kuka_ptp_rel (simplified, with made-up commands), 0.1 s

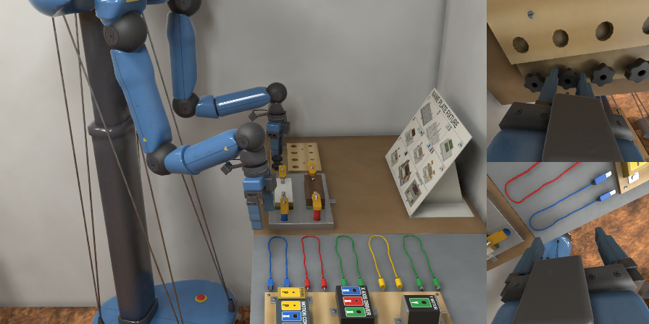R joints 16 8 112 0 -112 -14, 475 -330 139, 13 -4 -99, -4 -100 4, 94. L joints 17 -9 111 0 -102 -22, 364 302 29, 0 0 -100, -9 -100 0, 35. Torso joints 773. Base. Camera 830 -1653 964, -26 86 -44, 96 28 -3

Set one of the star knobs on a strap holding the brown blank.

L: PTP_REL {A1 -0.01, A2 0.04, A3 0.47, A4 0.00, A5 -0.50, A6 0.01}
L: GRIP(22.9)
